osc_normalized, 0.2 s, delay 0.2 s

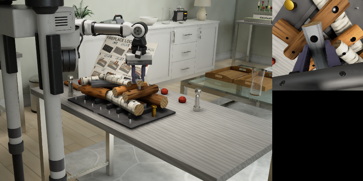R 650 40 156, 0 0 -100, -85 53 0, 30. Base. Camera -352 -1015 565, 65 70 -30, 73 -68 2

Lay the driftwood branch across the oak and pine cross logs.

[0.000, 0.000, -0.031, 0.000, 0.000, 0.000, 1.00, 0.000, 0.000, 0.000]
